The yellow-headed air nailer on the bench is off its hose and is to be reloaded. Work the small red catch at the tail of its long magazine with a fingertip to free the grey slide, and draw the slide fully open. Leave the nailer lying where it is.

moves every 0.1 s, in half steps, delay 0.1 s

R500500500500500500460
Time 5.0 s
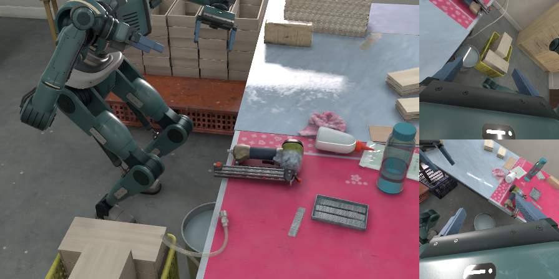C538 R456657554583554514541458419110e373689524 L497686614483561423406467495110e506690721

R510514487504506505460
R524534467507514512460
R536548452508522516460
R542558444511526519460
R544560440512528521460
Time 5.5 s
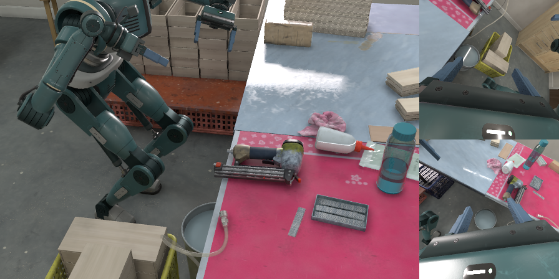C538 R462666546579561508534467412074e371688524 L497686614483561423406467495110e506690721

R542560439511528519460
R542560441511528519460
R542562441512528521460
R539556447511524519460
R530546452508522516467e495340491
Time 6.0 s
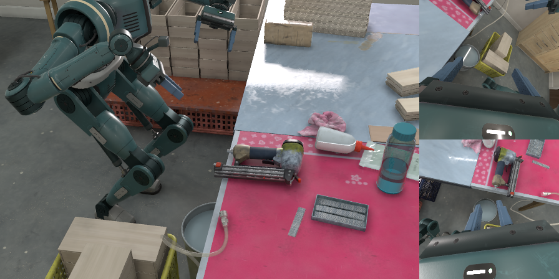C538 R475683529565576497515483403029e370672520 L497686614483561423406467495110e506690721

R525538455509520514500e515338503
R529542457509520514500e548368507
R537552448510526518500e576400504
R542558444511528519500e596428503
R544560443512528521500
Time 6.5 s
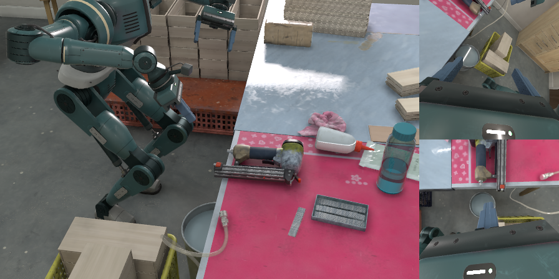C538 R483696516551586492496493400000e379635519 L497686614483561423406467495110e506690721

R539554447513526518500
R537548454510522515500e589490507
R527534467506516510500
hold
hold
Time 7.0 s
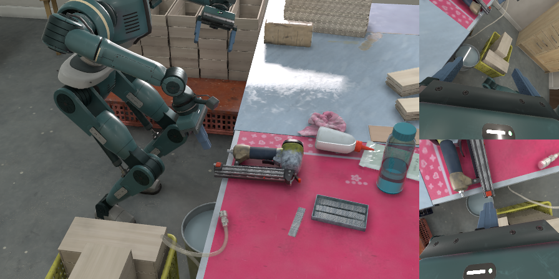C538 R493709504536593491477500403000e404628521 L497686614483561423406467495110e506690721

R500498500
hold
R509506498
R526516494500498500500
R538524492
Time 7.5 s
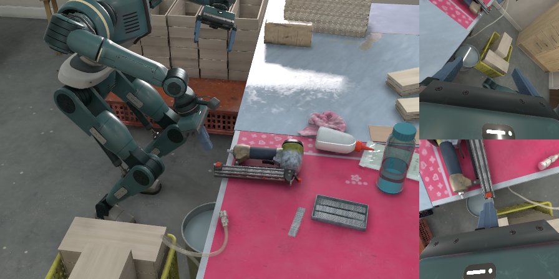C538 R494709504537593491477500403000e405628521 L497686614483561423406467495110e506690721

R539532491500498500500
R532536492
R520540496
R507540499
R500536500
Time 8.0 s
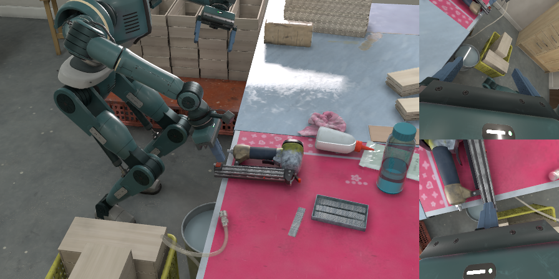C538 R502719502537593492478500402000e416634521 L497686614483561423406467495110e506690721

R500532500
R500536500
R496542501
R491542502
R483540504
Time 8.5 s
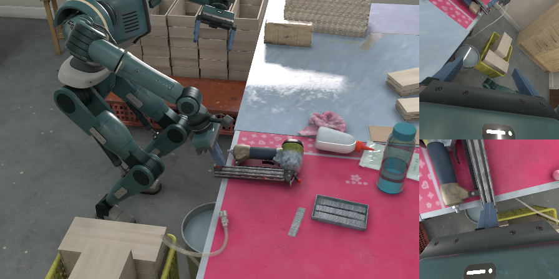C538 R502722502539592491478500402000e418635521 L497686614483561423406468495110e505690721

R474536506
R472534507
hold
hold
hold
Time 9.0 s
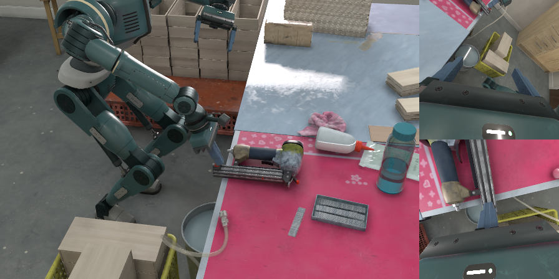C538 R501721503541591491478500402000e415634521 L497686614483561423406467495110e506690721

R489542499
R497548497
R499548496
R497552497
R493550498
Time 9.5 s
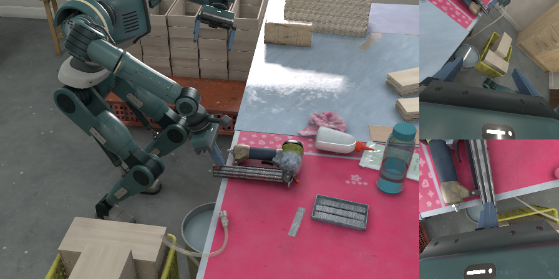C538 R502722503539592491478500402000e417635521 L497685615483561423405468495110e506690721

R489550499
R486550499
R482550500
hold
hold
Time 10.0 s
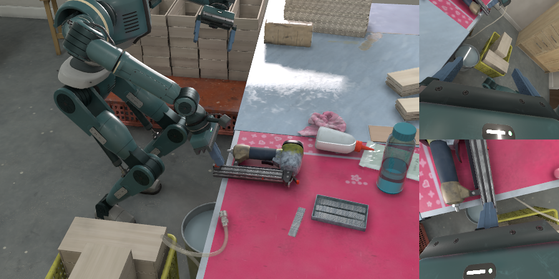C538 R502722503540591491478500402000e416635521 L497686615483561423406467495110e506690721

hold
R477552501
R476552502
R473550502
R474550501
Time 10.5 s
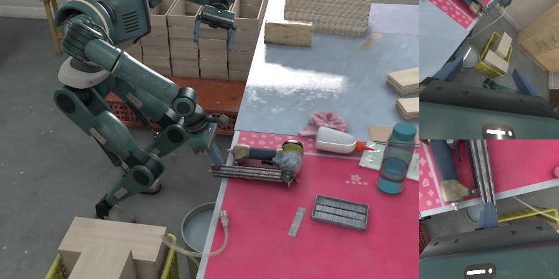C538 R501722503541591491478500402000e416635521 L497686615483561423406467495110e506690721

R477550501
hold
hold
hold
hold
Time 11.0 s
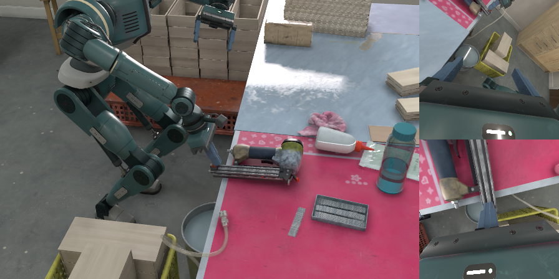C538 R499722503540591491478500402000e415634521 L497686615483561423406467495110e506690721

hold
R480542498
R476534499
R470528502502500509500
R466522503502500509500
R461520504502500509500
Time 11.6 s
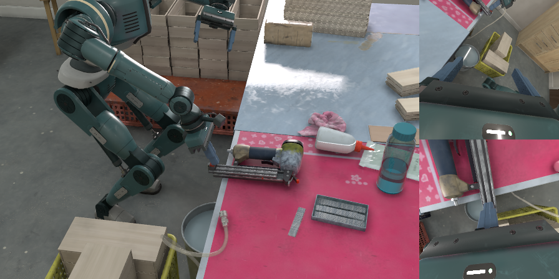C538 R497722504540591491479500402000e413633520 L497686614483561423406467495110e506690721

R461518504
R472516500e486504496
Re495506497
hold
hold
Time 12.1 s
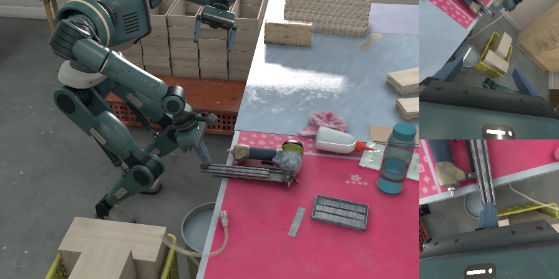C538 R492722505538592492479501402000e408633520 L497686614483561423406467495110e506690721

R494500499499506506500
R503486497498510501500
R539482491496512493500
R571488482493516485500
R590494474492520481500
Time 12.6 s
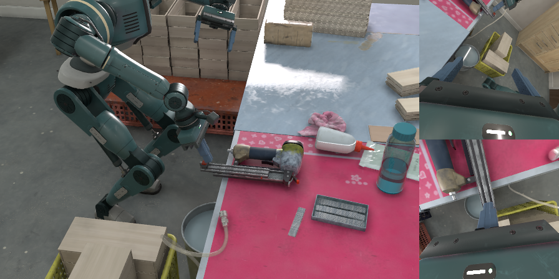C538 R495720504539592489473500404000e411631521 L497686614483561423406467495110e506690721

R596496472492522478500
R587512477493520480500
R566530482493514485500
R532538489495508491500
R503536497e515518503
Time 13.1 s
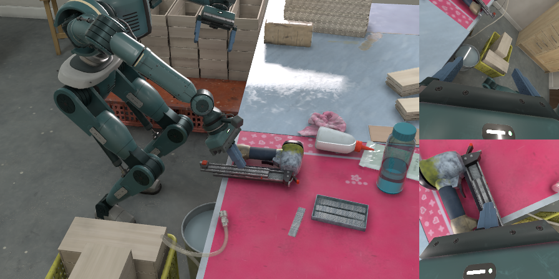C538 R518722498550583475456500410000e431634528 L497686614483561423406467495110e506690721

R477526504501500502500e489510491
R456528510505500509500e474502485
R442530515506500513500e470494486
R438530516506500513500e473490489
R438530516506500513500
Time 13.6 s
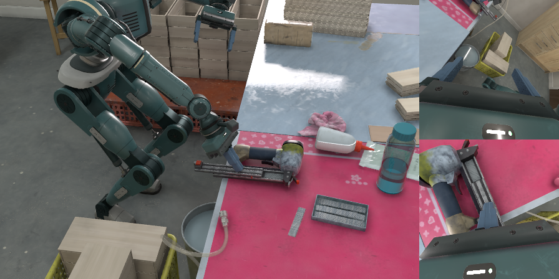C538 R514724499550583475455501411000e428633526 L497686614483561423406467495110e506690721

R438528516506500513500
R441528513505500512500
R446526514505500512500
R456524510
R468520506505502509500
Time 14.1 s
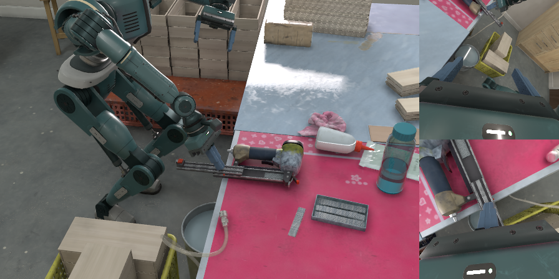C538 R501726502546586478456500410000e421628525 L497686614483561423406467495110e506690721

R481504503
R490488501
R496484501
hold
hold
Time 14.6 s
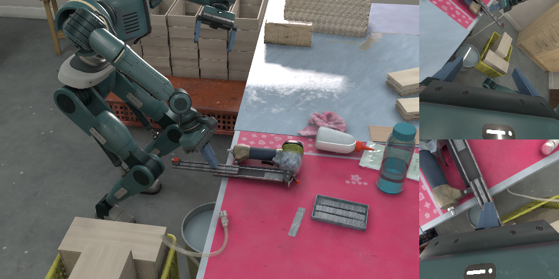C538 R497724503542588479455501411000e418627524 L497686614483561423406467495110e506690721

R499500498
hold
R498496501500500500540
R491474505500498503540
R478452511501500504540
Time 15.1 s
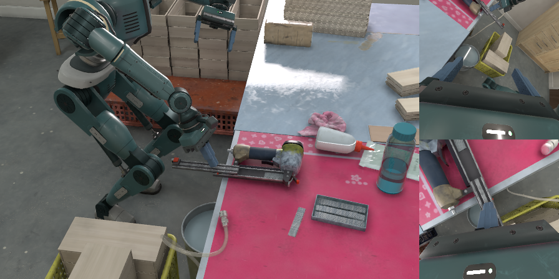C538 R497723503542588479455500411002e417627524 L497686614483561423406467495110e506690721

R461442519502500506540
R448446525502500506540
R442448530504500505540
R443450532505500506540
R448456528504500507540
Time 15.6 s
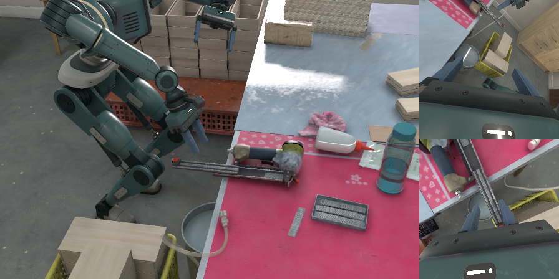C538 R486709509538590481455500411047e402618525 L497686614483561423406467495110e506690721

R455464522502500506540
R475480513501500502540
R493494504500500500536
hold
hold
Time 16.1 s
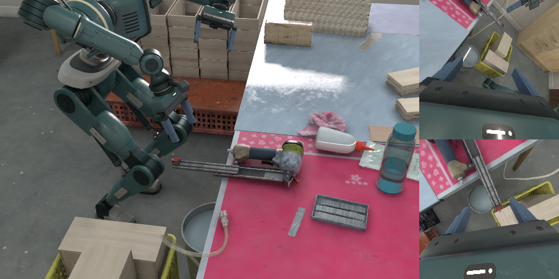C538 R477701513536592482455500411092e391615527 L497686614483561423406467495110e506690721

hold
hold
hold
hold
hold
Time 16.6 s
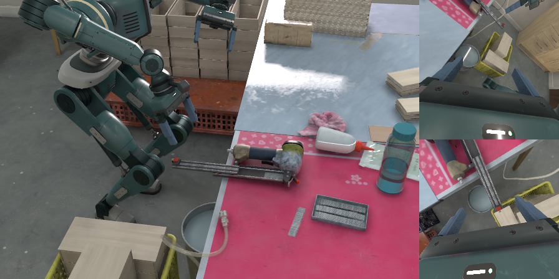C538 R477701513535592482455500411110e391615527 L497686614483561423406467495110e506690721

hold
hold
hold
hold
hold
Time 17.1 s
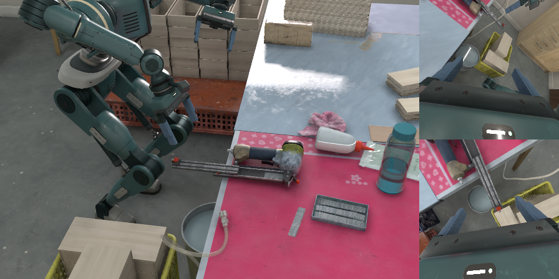C538 R477701513535592482455500411110e391615527 L497686614483561423406467495110e506690721

done
